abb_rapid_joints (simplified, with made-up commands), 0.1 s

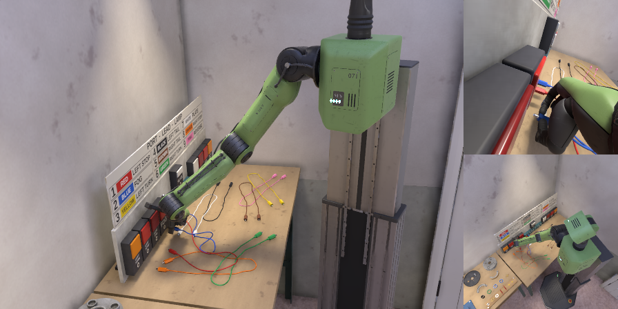R joints 7 33 50 -89 153, 258 -570 40, 2 -29 -96, -95 -31 8, 1, tips 14 36 106, 19 57 108, 7 45 62, -10 43 55. Torso joints 919. Base. Camera 1180 396 877, -74 -55 -39, -58 81 -4
MoveAbsJ [6.7,33.1,49.9,-89.3,153.0], v10, fine, tool0;
g_MoveTo 0.5;
Set_thumb [13.6,35.5,106.0];
Set_index [19.4,56.9,108.3];
Set_middle [6.7,45.2,61.7];
Set_ring [-9.9,43.4,54.8];
Set_torso [918.5];
Set_base [0.0,0.0,0.0];

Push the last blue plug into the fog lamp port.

MoveAbsJ [6.4,33.0,50.6,-89.7,153.2], v30, fine, tool0;
g_MoveTo 0.0;
Set_thumb [16.8,43.7,101.0];
Set_index [20.6,46.8,102.1];
Set_middle [6.7,45.2,61.6];
Set_ring [-10.0,43.4,54.7];
Set_base [-0.2,0.0,0.0];
